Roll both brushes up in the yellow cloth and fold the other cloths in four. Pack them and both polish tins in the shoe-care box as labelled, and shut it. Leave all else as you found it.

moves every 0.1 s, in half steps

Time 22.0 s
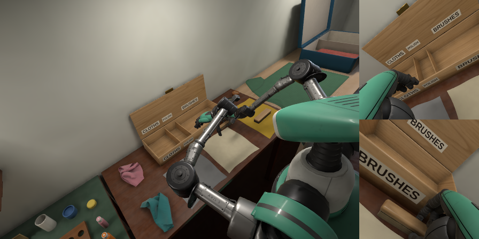C541 R547721477488598515440481577010t515529624i516565625m506543573r490540565l479539559e621615432 L513665414500600500571500430096t515512623i521394624m504394625r487393622l472396602e482633328

Rt500509498i501491498m500500497r500500497l500500498
Rt501512497i502488496r500500497
Rm500500497r500500497l501500497
Rt501512497i501488497m500500497r500500497l501501498
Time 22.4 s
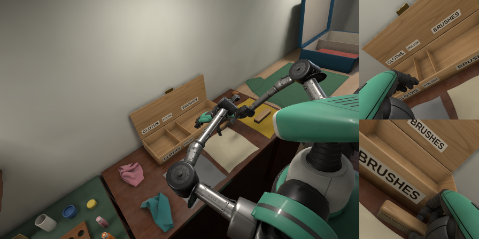C541 R547721477488598515440481577007t515531624i516563624m506543570r490540562l479539556e621615432 L513665414500600500571500430096t515512623i521394624m504394625r487393622l472396602e482633328

R500498502i501489497m500500497l501501498
Rm500500497r500500497l500500498
Rm500500497r500501497l500500498
hold
Rm500500497r500501498l500501498
hold
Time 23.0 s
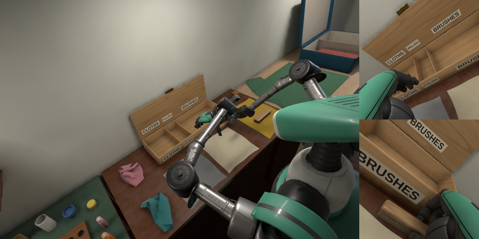C541 R547721478488598515440481577007t515531624i515563625m506543564r490541557l479541552e621615432 L513665414500600500571500430096t515512623i521394624m504394625r487393622l472396602e482633328

hold
R500490498m500501499r499501499l500501499
R502478498
R504466499e501466488
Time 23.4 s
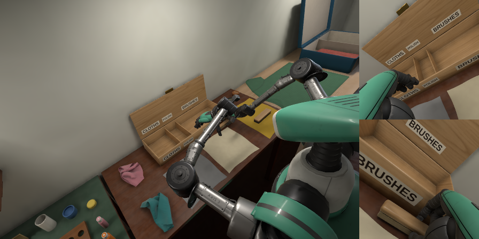C541 R547719478488598515440481577008t515531624i515563625m506544563r490542556l478542551e622613432 L513665414500600500571500430096t515512623i521394624m504394625r487393622l472396602e482633328

R507462497r500502499e503464486 L500498498
R508464500
R510472500
R516482504
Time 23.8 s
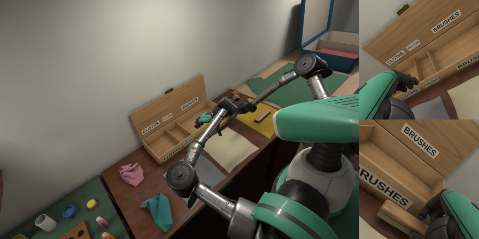C541 R549711478488598515440481577008t515531624i515563625m506544563r490543556l478542551e623607429 L513665414500600500571500430096t515512623i521394624m504394625r487393622l472396602e482633328

R523490507
R536494512
R549496517
R561498522
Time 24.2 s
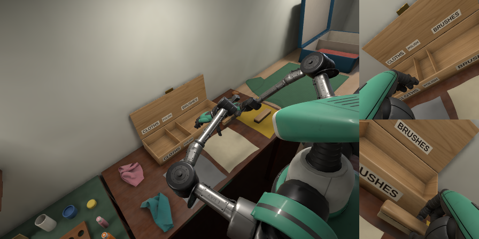C541 R556710480488598515440481577008t515531624i515563625m506544563r490543556l478542551e630607428 L513665414500600500571500430096t515512623i521394624m504394625r487393622l472396602e482633328

R568498528
R575496531
R581496533
R583496533
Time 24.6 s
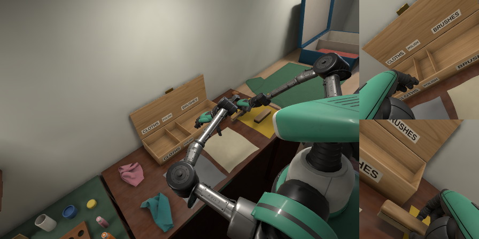C541 R573710487488598515440481577008t515531624i515563625m506544563r490543556l478542551e642609426 L513665414500600500571500430096t515512623i521394624m504394625r487393622l472396602e482633328

R583498533
R579498532
R575500531
R569498528
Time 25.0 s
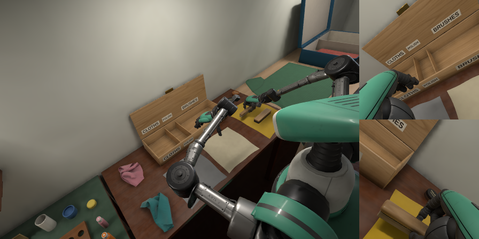C541 R589710494488598515440481577008t515531624i515563625m506544563r490543556l478542551e653612422 L513665414500600500571500430096t515512623i521394624m504394625r487393622l472396602e482633328

R562498524
R551498518
R540500513
R531502509500500498500
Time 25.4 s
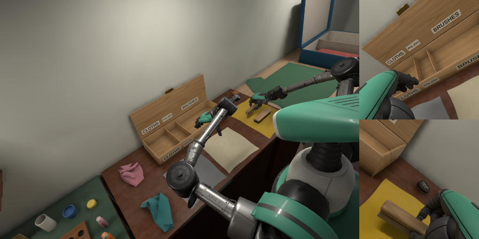C541 R598710498488598515440481577008t515531624i515563625m506544563r490543556l478542551e658614420 L513665414500600500571500430096t515512623i521394624m504394625r487393622l472396602e482633328

R522508503
R518514502
R516518502
R512520501
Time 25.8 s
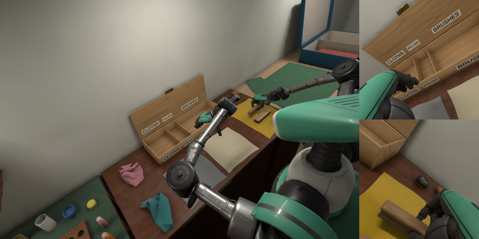C541 R602713498488598515440481577008t515531624i515563625m506544563r490543556l478542551e660616419 L513665414500600500571500430096t515512623i521394624m504394625r487393622l472396602e482633328

R508520500
R504520499
R502518500
R500518500
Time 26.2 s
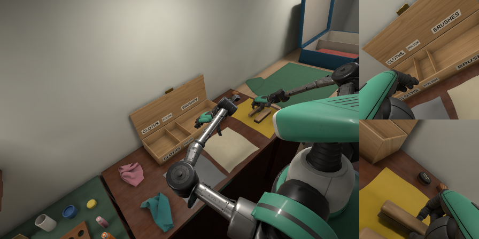C541 R603717498489598515439481577008t515531624i515563625m506544563r490543556l478542551e661620420 L513665414500600500571500430096t515512623i521394624m504394625r487393622l472396602e482633328

R500516500
R500514500
R500510498
R500506500
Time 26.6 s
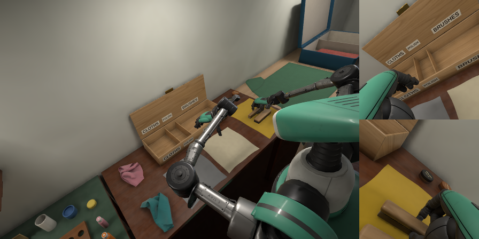C541 R603720498489598515439481577008t515531624i515563625m506544563r490543556l478542551e661623420 L513665414500600500571500430096t515512623i521394624m504394625r487393622l472396602e482633328

hold
R500500500
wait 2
Rt502509497i502491497m500501500
Rt501507498i501494498
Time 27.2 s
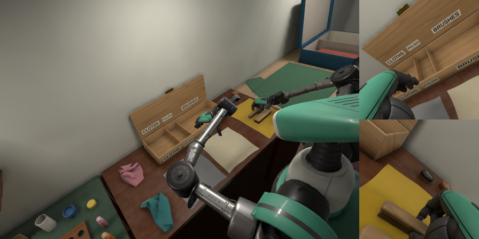C541 R603720498489598515439481577008t515531624i515563625m506545563r490543556l478542551e661623420 L513665414500600500571500430096t515512623i521394624m504394625r487393622l472396602e482633328

Rt500502500i500498500m500500499
R500500500t499500500i499500500m500499500
Rt500499500i500501500
Rt500498500i500501500
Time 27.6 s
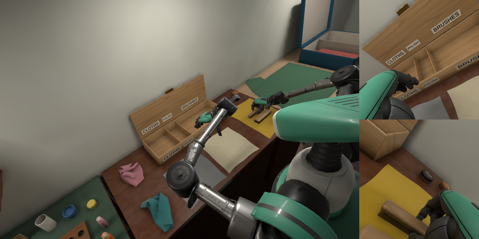C541 R603720498489598515439481577009t515530624i515565625m506544563r490543556l478542551e661623420 L513665414500600500571500430096t515512623i521394624m504394625r487393622l472396602e482633328

Rt500497500i500502500
hold
Rt500497500
hold
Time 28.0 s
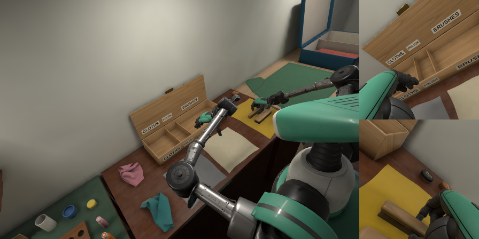C541 R603720498489598515439481577012t515528624i515567625m506544563r490543556l478542551e661623420 L513665414500600500571500430096t515512623i521394624m504394625r487393622l472396602e482633328

hold
R500498500t500497500i500501500
R500492500t500497500
R500484498498500500500t500496500i500501500
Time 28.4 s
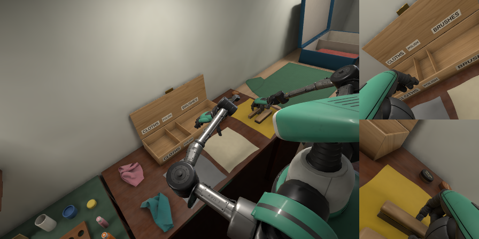C541 R603720498489598515439481577015t515526624i515567625m506544563r490543556l478542551e661623420 L513665414500600500571500430096t515512623i521394624m504394625r487393622l472396602e482633328

R500474498497500497500t500496500i500502500m500499505r500498504l501498502
R498468500495500497500i500503500m500499507l501497503
R498470500495498497500i500504500m500499507r500498507l501498506
R500476500495500497500t500498500i500504500m500500505r500500504l500499505
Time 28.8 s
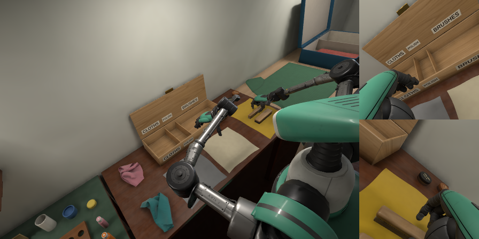C541 R603715498490599513439484578019t515522624i515570625m506543568r490541559l479539553e658616421 L513665414500600500571500430096t515512623i521394624m504394625r487393622l472396602e482633328

R500486498497500497500t500497500i500504500m500501505r500500502
R500494498497500497500m500500502r500500502l500500502
R503500497497500497500t500495500i500505500m500500502r500500502l501500502
R505500497497500497500t501497500i500503500m500500501
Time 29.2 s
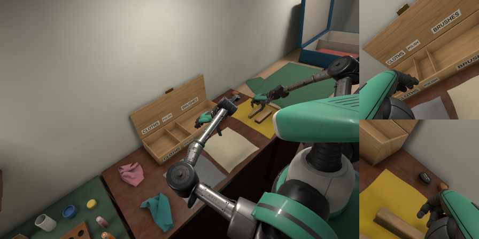C541 R603712498493599510439488578025t514519624i515575625m506543573r490541564l479539558e655612421 L513665414500600500571500430096t515512623i521394624m504394625r487393622l472396602e482633328

R504500493495500497500t501493500i500507500r500500502
R506498493495500497500t500497500i500502500l500500501
R506498493497500497500t500493500i500507500r500499501
R506500493497500497500t500498500i500502500r500499501
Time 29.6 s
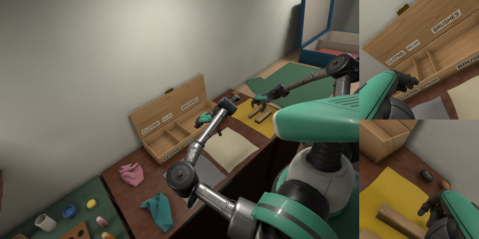C541 R604712496494600507439491578033t515514624i515580625m506543574r490541565l479539560e653609421 L513665414500600500571500430096t515512623i521394624m504394625r487393622l472396602e482633328

R506500493497500497500t500493500i500507500
R506500491495500497500t500498500i500501500
R506500491495500497500t500493500i500506500
R506498491497500495500t500498500i500501500
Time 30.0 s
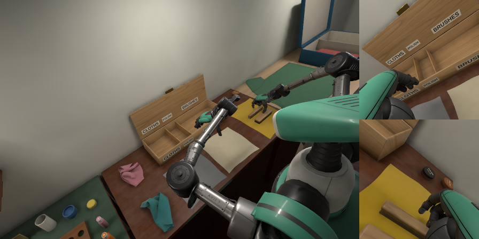C541 R606713495497600503438495579041t515508624i515586625m506543574r490540566l479539560e651607421 L513665414500600500571500430096t515512623i521394624m504394625r487393622l472396602e482633328

R506498491497500497500t500493500i500506500
R506498493497500497500t500499500i500501500
R506498493t500494500i500507500
R506500493498500498500t500498500i500502500
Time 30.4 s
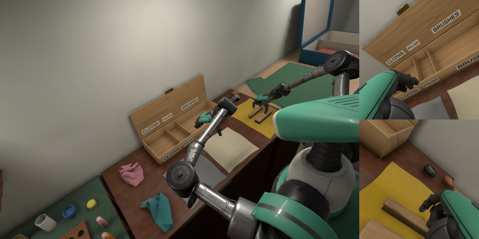C541 R607712493499600502438498579048t515504624i515590625m506543574r490540566l479539560e649605421 L513665414500600500571500430096t515512623i521394624m504394625r487393622l472396602e482633328

R504500493t500493500i500507500
R503500495498500500500t500498500i500502500
R503498497498500500500t500493500i500507500
R503500497t500490499i500509498
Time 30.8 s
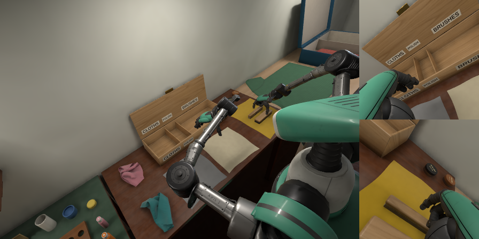C541 R608712492499600501438499579056t515498624i515596626m506543574r490540566l479539560e649604421 L513665414500600500571500430096t515512623i521394624m504394625r487393622l472396602e482633328

R502506498t500490499i500509498
R502514498
R502522500
R500528498
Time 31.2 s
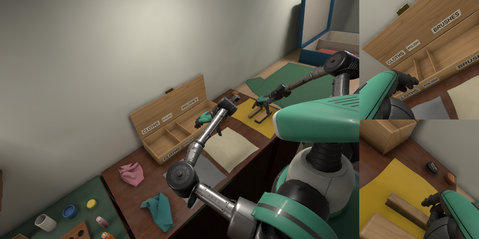C541 R608715492500600500438500579071t515488623i515605624m506543574r490540566l479539560e650606421 L513665414500600500571500430096t515512623i521394624m504394625r487393622l472396602e482633328

R500528498
R500522500
R500512500
hold
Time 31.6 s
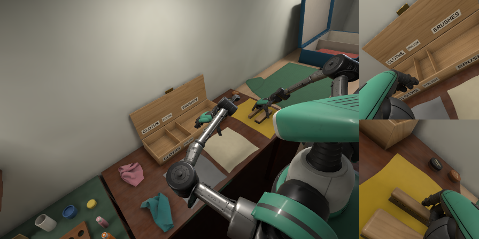C541 R608720492500600500438500579071t515488623i515605624m506543574r490540566l479539560e651610423 L513665414500600500571500430096t515512623i521394624m504394625r487393622l472396602e482633328

hold
hold
Ri500499500
R500500500t500505502i500495502r500500499l500500499
